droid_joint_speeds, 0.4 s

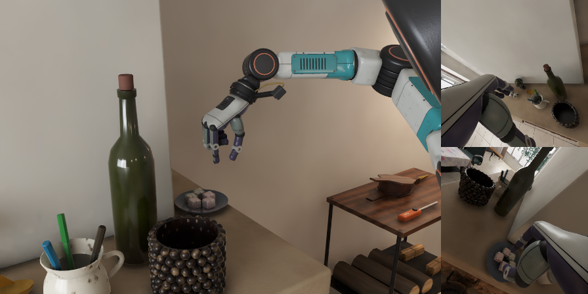R joints -23 114 30 99 127 -56 -24, 492 -340 123, -1 0 -100, 77 64 0, 12, tips 16 23 121, 16 64 122, 6 36 85, -8 31 77, -18 32 70. L joints 146 15 -83 60 -81 108 -132, 446 40 471, 0 0 -100, -100 0 0, 93, tips 15 10 122, 21 -103 119, 4 -105 123, -13 -106 119, -28 -102 98. Torso joints 493. Camera 328 556 450, 18 -93 -32, -98 -19 0

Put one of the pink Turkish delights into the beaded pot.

[-0.43, 0.14, 0.16, -0.15, 0.21, 0.15, -0.40, 0.83, 0.000, 0.010, 0.002, 0.000, 0.000, 0.000, 0.000, 0.000, 0.000, 0.000, 0.000, 0.000, 0.000, 0.000, 0.000, 0.00, 0.00, 0.00, 0.00, 0.00, 0.00, 0.00, 0.00, 0.000, 0.000, 0.000, 0.000, 0.000, 0.000, 0.000, 0.000, 0.000, 0.000, 0.000, 0.000, 0.000, 0.000, 0.000, 0.000]
